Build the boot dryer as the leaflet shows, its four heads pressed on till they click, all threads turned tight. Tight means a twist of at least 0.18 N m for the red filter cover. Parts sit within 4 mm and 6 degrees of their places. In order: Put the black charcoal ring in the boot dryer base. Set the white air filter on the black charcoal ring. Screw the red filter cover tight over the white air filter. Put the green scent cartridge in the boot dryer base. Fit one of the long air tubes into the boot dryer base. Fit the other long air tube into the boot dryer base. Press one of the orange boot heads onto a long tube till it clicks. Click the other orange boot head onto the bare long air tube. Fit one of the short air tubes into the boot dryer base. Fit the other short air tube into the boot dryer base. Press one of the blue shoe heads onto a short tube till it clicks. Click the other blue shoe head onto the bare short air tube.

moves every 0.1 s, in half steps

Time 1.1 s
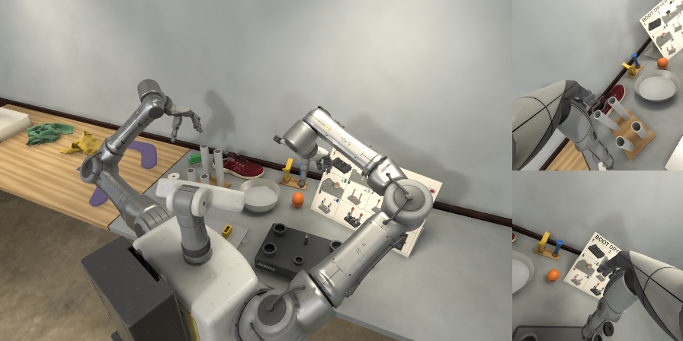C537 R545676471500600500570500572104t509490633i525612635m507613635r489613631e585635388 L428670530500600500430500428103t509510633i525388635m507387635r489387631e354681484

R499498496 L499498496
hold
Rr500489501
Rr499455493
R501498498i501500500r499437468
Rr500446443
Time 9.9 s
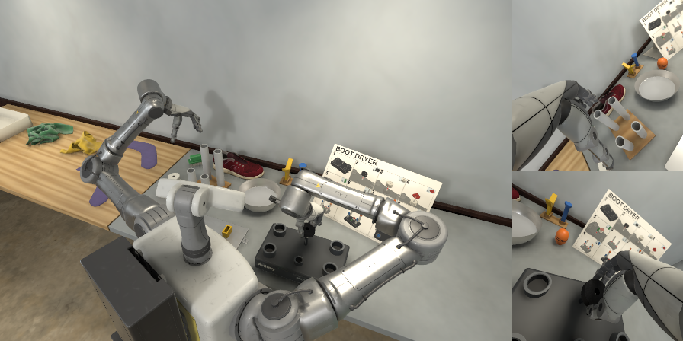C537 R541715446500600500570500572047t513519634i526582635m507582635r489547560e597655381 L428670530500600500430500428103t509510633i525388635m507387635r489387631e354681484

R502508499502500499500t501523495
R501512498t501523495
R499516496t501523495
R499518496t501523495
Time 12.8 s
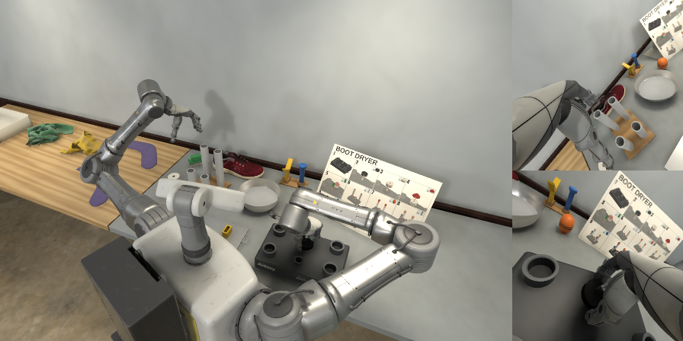C537 R542733446500600500570500572067t512509634i526593635m507592635r489546565e597666383 L428670530500600500430500428103t509510633i525388635m507387635r489387631e354681484

Rr500499505
Rr500498504 Lr500502500
Lr499521500
Rr500499502 Li501500500r499555485
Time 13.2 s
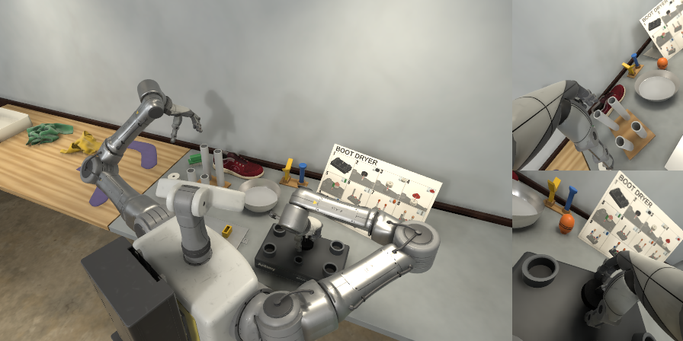C537 R542733446500600500570500572070t512508634i526593635m507594635r489544570e597666383 L428670530500600500430500428103t509510633i525388635m507387635r488392632e354681484

Rr500500501 Lr500563458
Lr501545444
Lr502516457
hold
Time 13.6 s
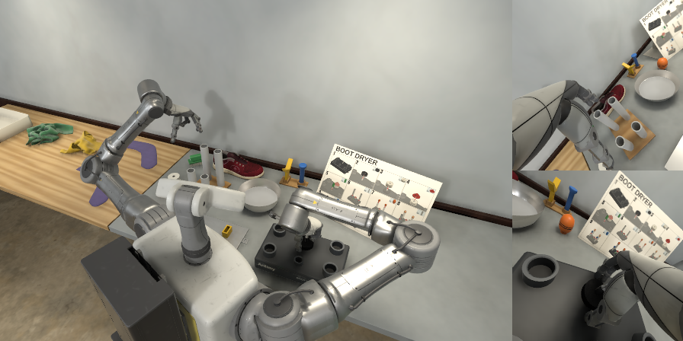C537 R542733446500600500570500572070t512508634i526593635m507594635r489543571e597666383 L428670530500600500430500428103t509510633i526388635m507387635r489457578e354681484

Lr501500494
R499494498 L499500498t501496501i500502501m500502500r500500498
R501480496 L495512503500498500500t501493501i500506501m500505500
R503464497 L487528512500494500500t502490500i500509500m500508500
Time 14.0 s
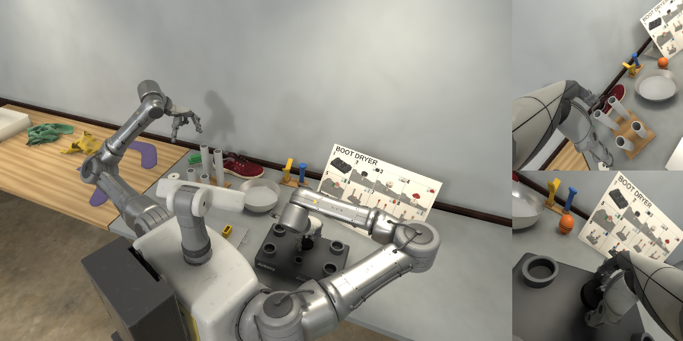C537 R542731446500600500570499572070t512508634i526593635m507594635r489543571e597665383 L427671531500600500431500428100t509506634i526391636m506389635r489457572e354682484

R509450495 L478544518500492500500t502490500i500508500m500510500
R519442495500502500500 L473558524502490499500t502490500i500505498m500511500
R537436492 L468570529502486499500t501496500i500505499m500511500
R557432489500502500500 L466578534501484502500t501496500i500503500m500505500
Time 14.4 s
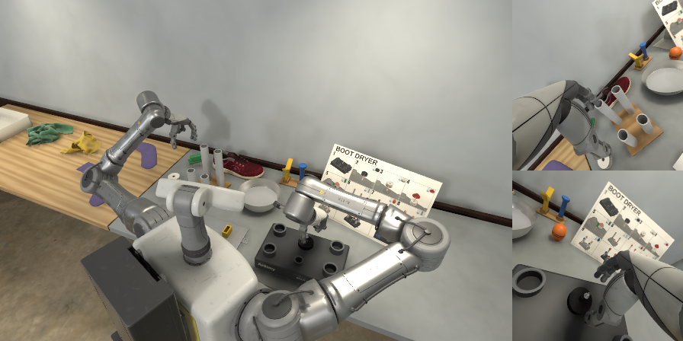C537 R546719445500600501570499571070t512508634i526593635m507594635r489543571e599657377 L422684537501600500437500422077t511495634i526401635m506403635r489457572e352693481

R572430489500502500500 L462582535501482502500t500497500i500505500m500504500
R578434490 L459582532502480499500t500495500i500503500r500500499
R584440490500502500500 L457584532502478499500t501481499i499510500m500509499r500500497
R589446493500504500500 L455584533501478502500t500499500i500501500m501500500r500500499
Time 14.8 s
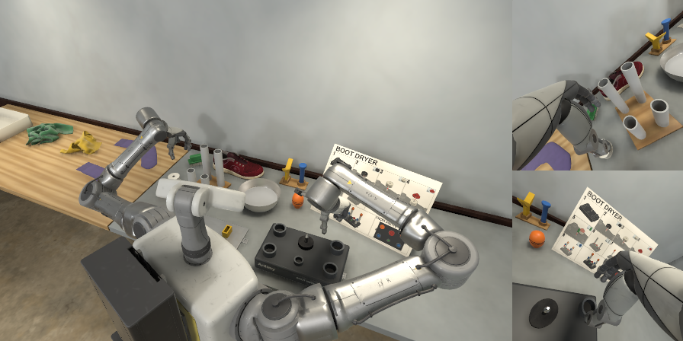C537 R563705443500600500571500570070t512508634i526593635m507594635r489543571e603651360 L413702545501600500449500414064t512488634i525406635m506408635r489457571e350705474

R594452496 L454582531501474502500t499504500i501500500r500500501
R594456496500502500500 L454582529502472501500i501497500
R594458496 L456580530502472501500i500499500m500499500
R595458498502502499500 L459578532502472499500
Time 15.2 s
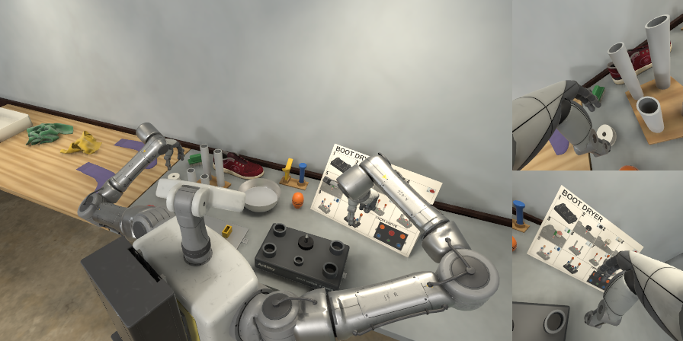C537 R584695443500600500572500569070t512508634i526593635m507594635r489543571e604650347 L403721552500600500467500406069t512491634i526406636m507406635r489457571e348715468

R597460499502504499500 L464568528502474499500
R596462497 L471556522501478502500
R596460495499502498500 L479540516501484502500
R596458495499504498500 L485526512502488501500
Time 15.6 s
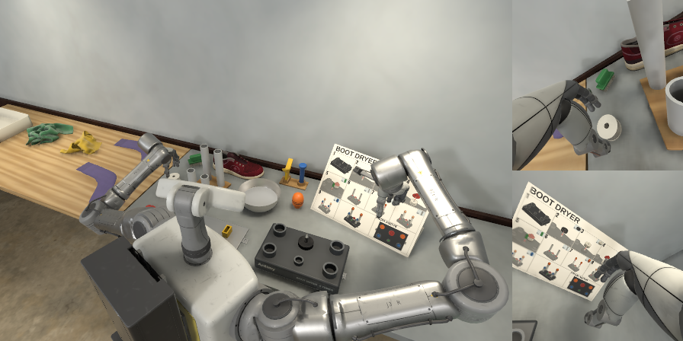C537 R605686443499600500574501568070t512508634i526593635m507594635r489543571e605650341 L397734557500600499483499401069t512492634i525406636m507406635r489457572e349721465

R592458496 L491512506
R588460497 L498504499500498500500
R578464496501502498500
R565470495
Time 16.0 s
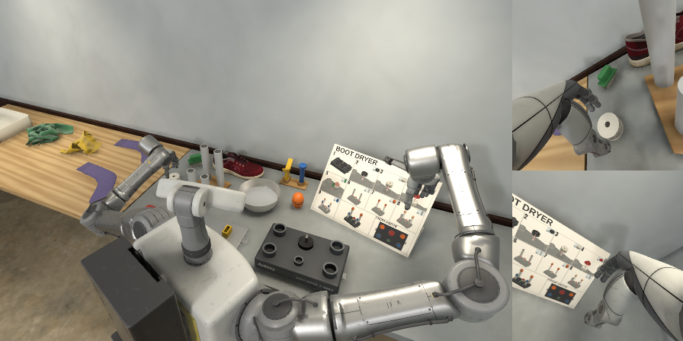C537 R624678443499600500575501566070t512508634i526593635m507594635r489543571e604649341 L395736558500600500486500401069t512492634i525406636m507406635r489457572e350722464

R547476496501502498500 L499496498
R532482498
R516490498
R505498497
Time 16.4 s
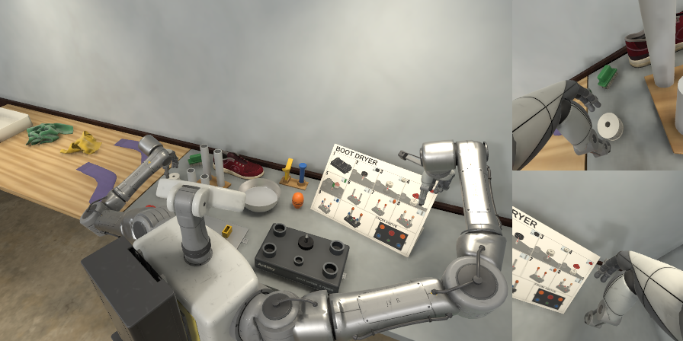C537 R632674443500600500575500566070t512508634i526593635m507594635r489543571e604648343 L395736558500600500486500401069t512492634i525406636m507406635r489457572e350722464

hold
hold
hold
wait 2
L501494496
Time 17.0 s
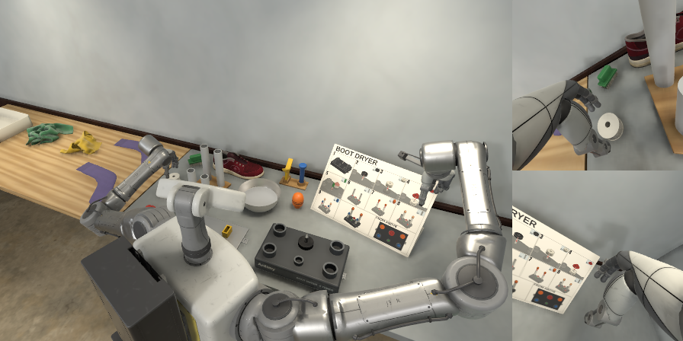C537 R632674443500600500575500566070t512508634i526593635m507594635r489543571e604648342 L395736558500600500486500401069t512492634i525406636m507406635r489457572e350722464

hold
hold
hold
L502514499
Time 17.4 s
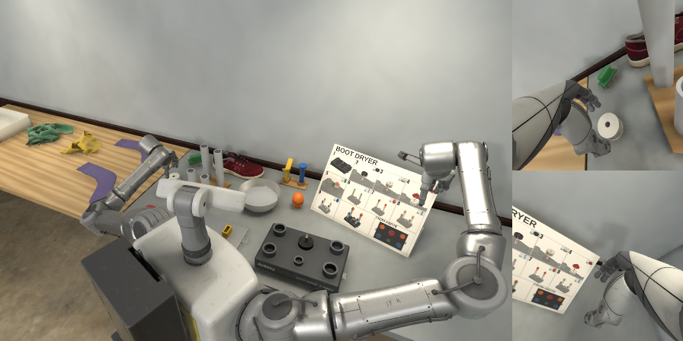C537 R632674443500600500575500566070t512508634i526593635m507594635r489543571e604648342 L396736558500600500486500401069t512492634i525406636m507406635r489457572e350722464

L504530501t500498500i500501500m500502500
L504536501t501495500i500505500m500505500
L504536499e502514491
L501530498t500498500i500501500m500501500e502510491
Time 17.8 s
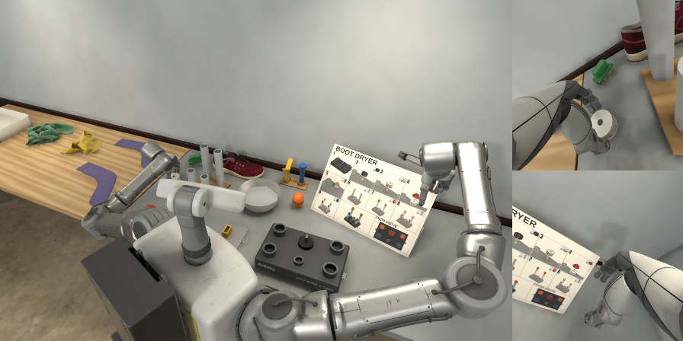C537 R632674443500600500575500566070t512508634i526593635m507594635r489543571e604648342 L396744559500600500486500401060t512487634i525411636m507411635r489457572e350725463

L501520496t500492500i500503500m500504500r500500498
L499508498t500499500i500501500m500501500r500500499
L499502498t500492499i500505499m500505499r500500498
Lt499503500i500499500m500499500r500500501
Lt500499500i500501500m500501500
